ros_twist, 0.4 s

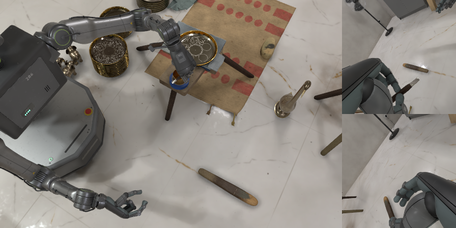R 717 -92 399, 43 86 -26, 76 -50 -42, 34, tips 18 30 148, 28 82 149, 7 82 149, -12 48 78, -25 47 71. L 607 462 567, 7 17 -98, -85 53 3, 0, tips 23 -43 128, 22 -66 129, 8 -54 74, -12 -51 66, -26 -50 60. Camera 934 -191 1732, -21 36 -91, 86 51 0

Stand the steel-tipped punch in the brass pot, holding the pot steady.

right_twist: {linear: {x: -0.022, y: 0.009, z: 0.038}, angular: {x: -0.05, y: -0.09, z: 0.15}}
right_gripper: {position: 0.034}
right_thumb: {thumb_x: 0.000, thumb_y: 0.000, thumb_z: 0.000}
right_index: {index_x: 0.000, index_y: 0.000, index_z: 0.000}
right_middle: {middle_x: 0.000, middle_y: 0.000, middle_z: 0.000}
right_ring: {ring_x: 0.000, ring_y: 0.000, ring_z: 0.000}
right_little: {little_x: 0.000, little_y: 0.000, little_z: 0.000}
left_twist: {linear: {x: -0.033, y: -0.139, z: 0.024}, angular: {x: 0.09, y: -0.12, z: -0.69}}
left_gripper: {position: 0.000}
left_thumb: {thumb_x: -0.004, thumb_y: 0.000, thumb_z: 0.002}
left_index: {index_x: 0.000, index_y: 0.000, index_z: 0.000}
left_middle: {middle_x: 0.000, middle_y: 0.000, middle_z: 0.000}
left_ring: {ring_x: 0.000, ring_y: 0.000, ring_z: 0.000}
left_little: {little_x: 0.000, little_y: 0.000, little_z: 0.000}
